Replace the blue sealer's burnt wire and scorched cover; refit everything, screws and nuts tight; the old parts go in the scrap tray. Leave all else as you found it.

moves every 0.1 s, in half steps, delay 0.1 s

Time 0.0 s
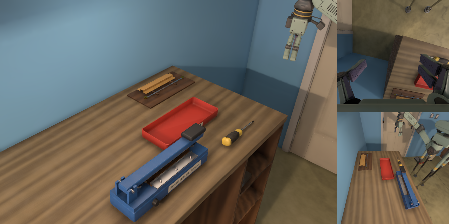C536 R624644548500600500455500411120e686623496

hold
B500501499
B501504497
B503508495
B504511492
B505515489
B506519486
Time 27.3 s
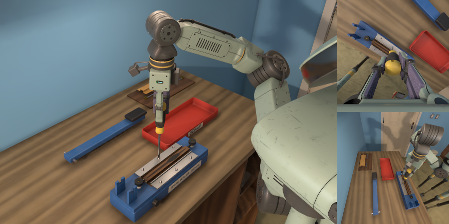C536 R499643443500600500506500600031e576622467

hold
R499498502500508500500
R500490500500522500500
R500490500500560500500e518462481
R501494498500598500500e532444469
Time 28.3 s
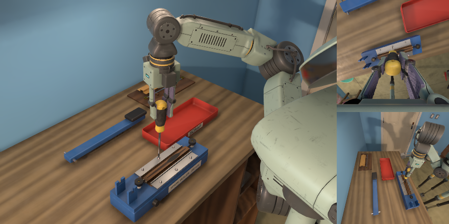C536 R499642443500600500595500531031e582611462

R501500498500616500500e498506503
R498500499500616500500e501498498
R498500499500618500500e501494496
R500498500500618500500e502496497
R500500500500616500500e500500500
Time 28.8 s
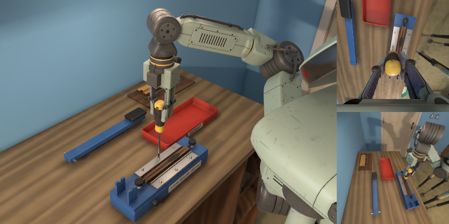C536 R499642443500600500571500430031e582611461

R498500499500620500500e496502502
R498500499500620500500e496504502
R500500500500618500500e496504502
R500500500500616500500e498504503
R499500502500618500500e498502503
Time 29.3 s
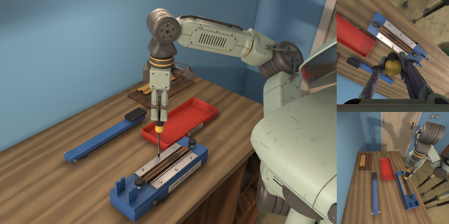C536 R498642443500600500469500405031e581612462

R499500502500616500500e502494497
R499500502500620500500e503492495
R500498500500618500500e500500500
R500498500500618500500e498504503
R500500500500612500500e500502500
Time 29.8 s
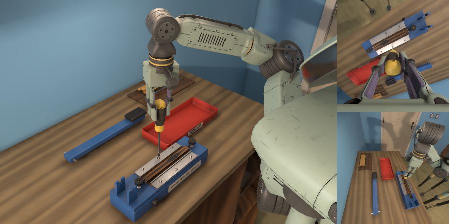C536 R498642443500600500401500484031e581611462

R500508500500570500500
R500512500500516500500e500512507
R500510500500454500500e486534522
R500504500498406499500e472554532
R500504500498384499500e474548526
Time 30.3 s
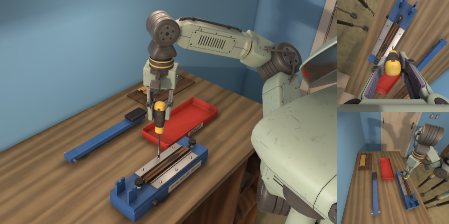C536 R498643443500600501400500502031e579617465

R500504500498378499500e488526513
R501504498498380499500e495512507
R501504498498376499500e498506503
R500504500498380499500e503500500
R500504500498378499500e504496498
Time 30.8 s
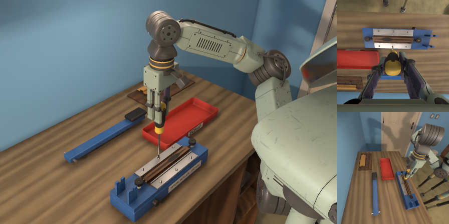C536 R498643443500600501454500411031e577620467

R501504498498376499500e498506503
R501504498498378499500e498508503
R502504501498378499500e502502501
R502504501498380499500e506498499
R502504501500380500500e500502500
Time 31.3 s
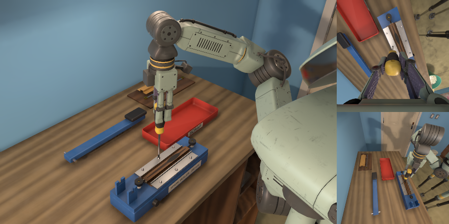C536 R499643443499600500561500421031e577620467

R500504500500380500500e499504502
R499504502500376497500e499502502
R499504502501380498500e500500500
R500504500500380500500e502502501
R500504503500380500500e500500500
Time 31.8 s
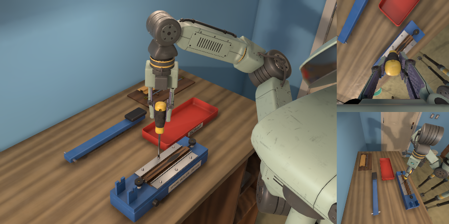C536 R499643443500600500598500519031e577621467

R499504502500378500500e503498500
R499504502500378500500e498506503
R499504502500380500500e496506502
R499504502500386500500e490518507
R500504500500428500500
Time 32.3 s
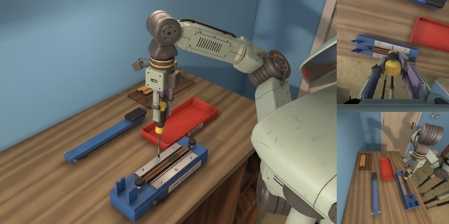C536 R499643443500600500527500596031e576622468

R500504500500470500500
hold
hold
R499496502500508500500
R500490500500524500500
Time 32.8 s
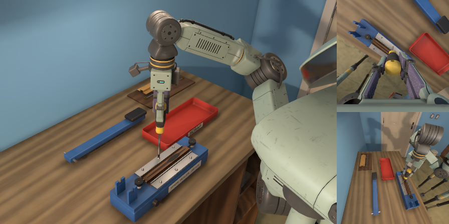C536 R499643443500600500506500600031e575623468

R500490500500562500500e520462482
R501496498500596500500e533444472
R501498498500616500500e537438465
R501498498500616500500e524464477
R500500500500616500500e507490493
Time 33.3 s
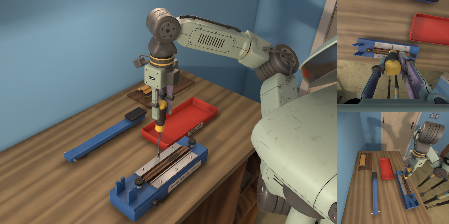C536 R499642443500600500572500569031e581612462

R500500500500620500500e500502500
R500500500500620500500e503494495
R500498500500618500500e505490493
R500500500500618500500e501496498
R501500498500618500500e498504503
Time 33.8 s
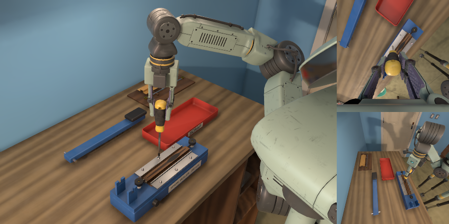C536 R499642443500600500594500467031e582610461

R500500497500618500500e497506505
R498500499500616500500e496504502
R497500500500618500500e497502500
R499500502500620500500e498500499
R500498500500618500500e500498500
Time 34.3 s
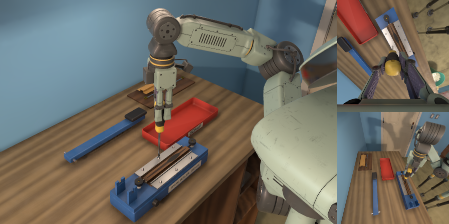C536 R498642443500600500513500401031e581611462

R500498500500618500500e499500502
R498500499500618500500e498504503
R498500499500618500500e500500500
R499500502500616500500e501498498
R499500502500616500500e501498498
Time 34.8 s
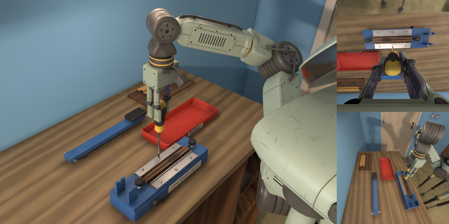C536 R498642443500600500417500444031e581611462

R500500500500618500500e501498498
R502500501500610500500e500504503
R502506501500572500500
R500512500500518500500
R498510499500454500500
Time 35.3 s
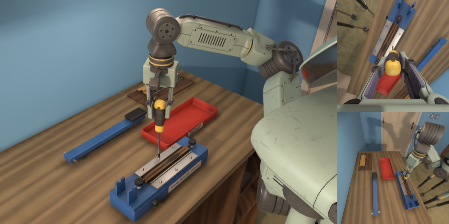C536 R498643443500600500403500525031e581611462

R500504497500406500500e477542525
R500504500498384499500e473550527
R500504500497376500500e484536518
R500504500497380500500e498512506
R501504498498376499500e498506503
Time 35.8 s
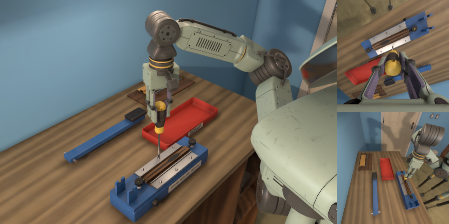C536 R498643443500600500421500439031e577620467

R501504498500380500500e498508503
R500504500498376499500e500506503
R502504501498378499500e503500500
R500504500498376499500e502500501
R500504500500380500500e500502500
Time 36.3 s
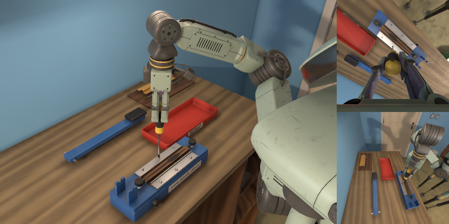C536 R499643443499600500519500402031e577620467

R500504500500376500500e495508504
R502504501500378500500e498508503
R502504501498378499500e502502501
R500504503500378500500e504496498
R499504502501376498500e504494498
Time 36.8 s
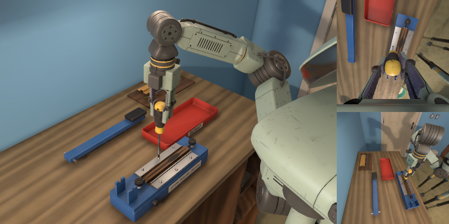C536 R499643443499600500597501475031e577621467

R499504502501380498500e496504502
R499504502500376500500e496506502
R499504502500378500500e500502500
R499504502500380500500e504496498
R499504502500376500500e493514507
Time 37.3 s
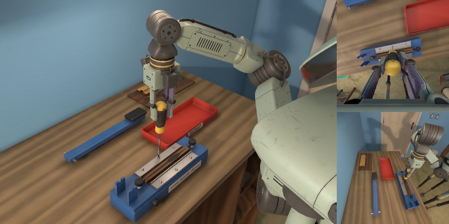C536 R499643443500600500565500576031e577620467

R499504502500386500500e480532515
R500504500500430500500
hold
R500504500500494500500
hold
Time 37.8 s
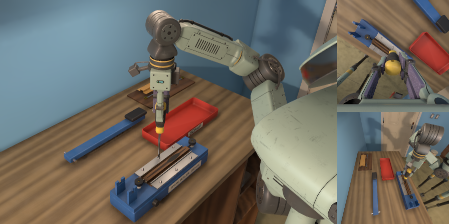C536 R499643443500600500506500600031e574625469

R499502502
R499496502500508500500
R500490500500524500500e511478491
R502490501500560500500e526460481
R503494500500596503500e536448474
